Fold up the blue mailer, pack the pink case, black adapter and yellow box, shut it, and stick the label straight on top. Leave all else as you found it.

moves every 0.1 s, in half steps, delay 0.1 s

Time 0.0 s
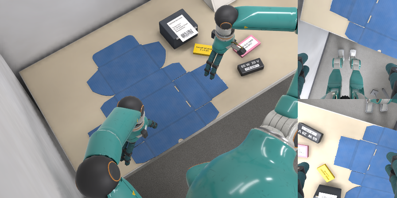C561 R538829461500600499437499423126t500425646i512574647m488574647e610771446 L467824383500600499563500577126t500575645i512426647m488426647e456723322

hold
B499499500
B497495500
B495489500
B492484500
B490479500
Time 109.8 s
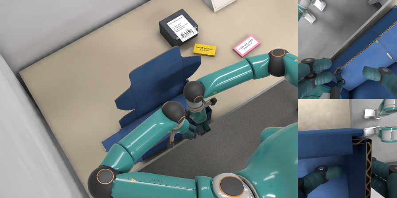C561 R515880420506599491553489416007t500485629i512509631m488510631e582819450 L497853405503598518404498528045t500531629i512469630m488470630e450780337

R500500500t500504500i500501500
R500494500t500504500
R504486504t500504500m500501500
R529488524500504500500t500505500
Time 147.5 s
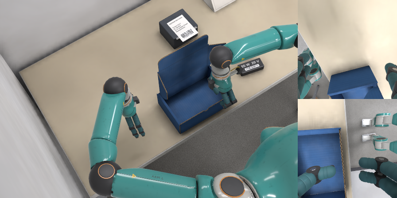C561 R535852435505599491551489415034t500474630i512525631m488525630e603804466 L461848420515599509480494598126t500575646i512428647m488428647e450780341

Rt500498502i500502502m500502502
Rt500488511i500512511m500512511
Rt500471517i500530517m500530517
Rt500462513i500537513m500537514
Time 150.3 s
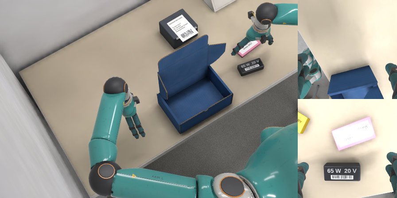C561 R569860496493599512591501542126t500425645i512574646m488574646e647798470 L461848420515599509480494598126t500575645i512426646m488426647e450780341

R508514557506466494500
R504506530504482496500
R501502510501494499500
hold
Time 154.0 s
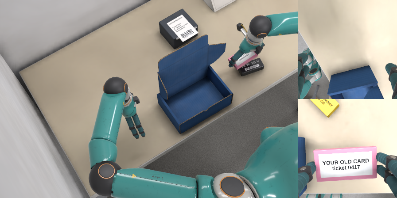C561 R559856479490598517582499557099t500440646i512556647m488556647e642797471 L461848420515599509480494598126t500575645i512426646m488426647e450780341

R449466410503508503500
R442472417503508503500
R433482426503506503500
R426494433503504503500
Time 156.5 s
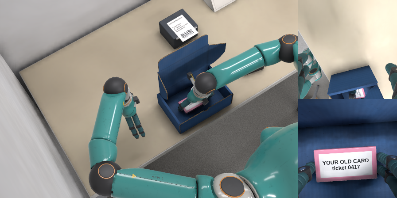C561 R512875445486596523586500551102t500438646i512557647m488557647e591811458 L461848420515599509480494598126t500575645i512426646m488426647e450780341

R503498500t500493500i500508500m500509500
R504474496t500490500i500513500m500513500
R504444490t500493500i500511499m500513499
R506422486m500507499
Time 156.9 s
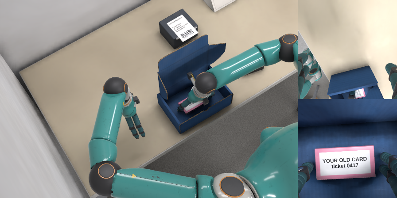C561 R513873444486596523586500551118t500430646i512566647m488566647e591810459 L461848420515599508480495598126t500575645i512426646m488426647e450780341

R513416487m500502500
R527424499501502499500
R544436513503506500500
R563450530503508500500
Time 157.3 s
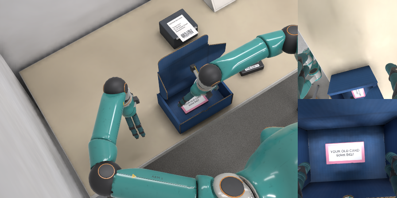C561 R516857442486596524586500551126t500427646i512572646m488573647e592801462 L461848420515599509480494598126t500575645i512426646m488426647e450780341

R581464546503510500500
R588476553503510500500
R588486553503510500500
R586498556501510499500
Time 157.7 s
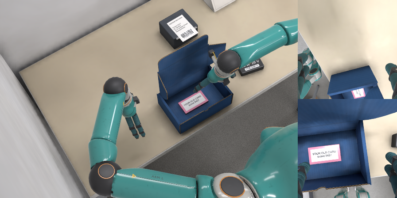C561 R530848450487595527589499546126t500427646i512572646m488572647e608797468 L461848420515599509480494598126t500575645i512426646m488426647e450780341

R583512556501510499500
R583524559500510500500
R583534559500510500500
R580540559500512500500
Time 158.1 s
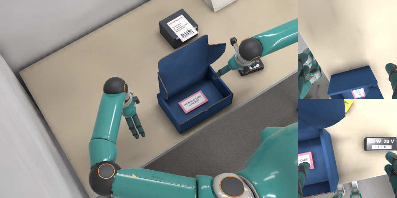C561 R551850464489595529592499538126t500427646i512572646m488572647e629796471 L461848420515599509480494598126t500575645i512426646m488426647e450780341

R578544558500510500500
R569538550500508500500
R553530540500508500500
R528516523
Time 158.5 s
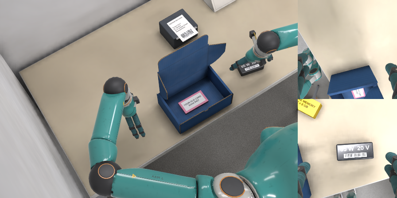C561 R568859476491595529595500531126t500427646i512572646m488572647e648798470 L461848420515599509480494598126t500575645i512426646m488426647e450780341

R510506507
hold
hold
R491536506500496500500t500504500i500495500m500496500
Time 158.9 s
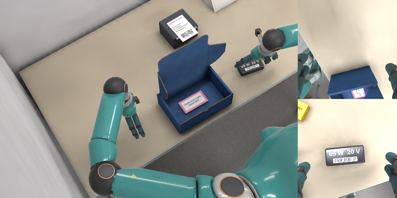C561 R571861479491595529596500529126t500427646i512572646m488572647e652798469 L461848420515599509480494598126t500575645i512426646m488426647e450780341

R484570513500492500500t500510500m500489500
R489572511i500495500
R493550507500496500500t500502499i500495500m500497499
R497526503t500500499i500495500m500499499
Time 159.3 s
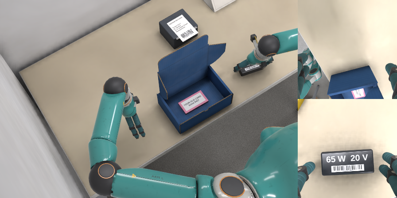C561 R569873481490595529595500533111t500436646i512566647m488562647e649804468 L461848420515599508480494598126t500575645i512426646m488426647e450780341

R500508500t500501500
Rt500499500i500499500m500498500
Rt500504501i500496501m500495501
R500500500t500504500i500496500m500495500
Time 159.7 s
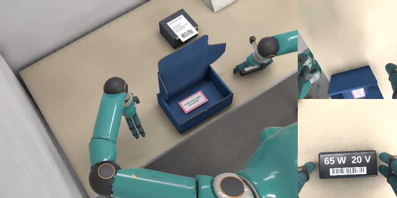C561 R569875481490595528594500534109t500436646i512562647m488562646e649806468 L461848420515599509480494598126t500575645i512426646m488426647e450780341

R500504500t500512500i500489500m500488500
R500506500t500510500i500490500m500489500
Rt500508500i500491500m500501500
Rt500498500i500499500m500498500
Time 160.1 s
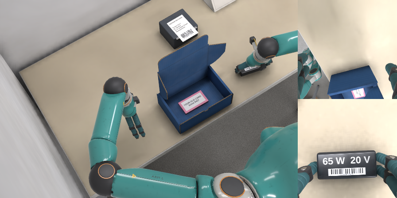C561 R569876481490595529594500534093t500444646i512553647m488553646e649806468 L461848420515599509480494598126t500575645i512426646m488426647e450780341

Rt500503501i500497501m500494501
Rt500508502i500493501m500489501
Rt500511501i500492500
Rt500514500i500490500m500488500
Ri500490500
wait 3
R500472500
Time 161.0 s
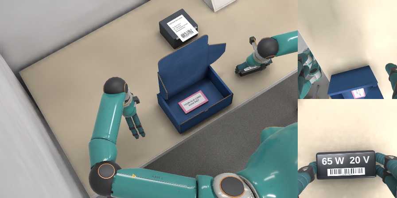C561 R569876481490595529594500534091t500443646i512552647m488551647e649806468 L461848420515599509480494598126t500575645i512426646m488426647e450780341

R497444497
R482430484500502500500e481464510
R464434466499502496500
R448436447497498494500
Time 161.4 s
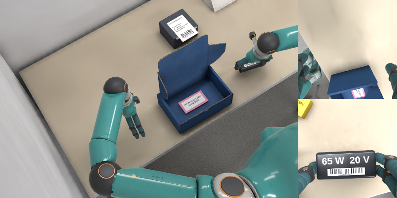C561 R568866480490595529594500533091t500443646i512552647m488551647e648801469 L461848420515599509480494598126t500575645i512426646m488426647e450780341

R439438437497496497500
R436444434499492499500
R433448434500490500500
R426464438500490500500
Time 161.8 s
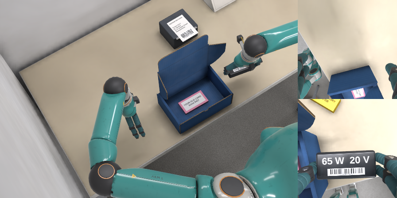C561 R555853467492596527593498536091t500444646i512552647m488551647e633798472 L461848420515599509480494598126t500575645i512426646m488426647e450780341

R417482441499490501500
R412498444500488503500
R409508447501488504500
R406514447500490503500
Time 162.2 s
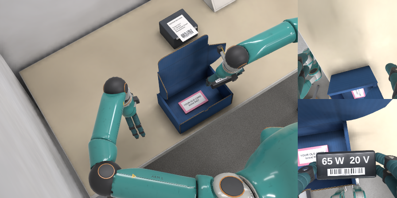C561 R535849453489596527590498544091t500444646i512552647m488551647e613797470 L461848420515599508480494598126t500575645i512426646m488426647e450780341

R406516449500490503500
R420526461501490504500
R439540475501492504500
R465558495
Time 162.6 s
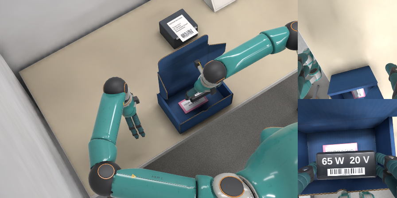C561 R517854443485595526586500551091t500444646i512552647m488551647e594800463 L461848420515599509480494598126t500575645i512426646m488426647e450780341

R481570510
R493566513
R496552510
R499532504
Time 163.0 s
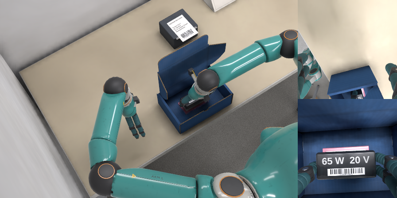C561 R513868444484595526586500551091t500444646i512552647m488551647e591807460 L461848420515599509480494598126t500575645i512426646m488426647e450780341

R500516500
R500504500
hold
hold
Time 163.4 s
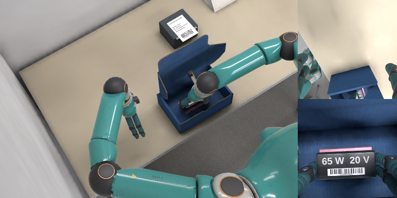C561 R513871444484595526586500551091t500444646i512552647m488551647e591810459 L461848420515599509480494598126t500575645i512426646m488426647e450780341

hold
R500502500501500499500t500507501i500495500m500494500
R500506500t500499500i500500501m500500501
R500504500500500500500t500498500i500502500m500501500
Rt500498500i500503500m500502500
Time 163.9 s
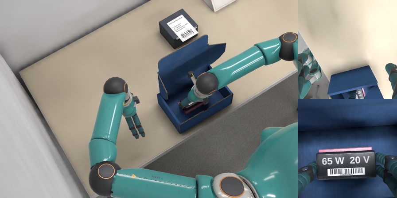C561 R512872445485595527586500551093t500443646i512553647m488552647e591810459 L461848420515599509480494598126t500575645i512426646m488426647e450780341

Rt500497500i500503500m500503500
R501496499t500493500i500508500m500508500
R503472494i500509500m500509500
R507444490t500496500m500507500
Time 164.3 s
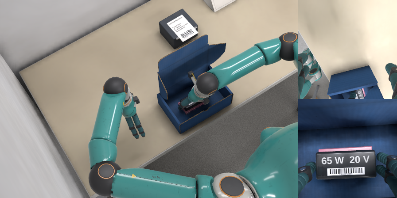C561 R513871444484595526586500551105t500437646i512559647m488558647e591810459 L461848420515599508480494598126t500575645i512426646m488426647e450780341

R513426487
R520424492500496500500
R537436515501492499500t500501500
R556454537500486497500
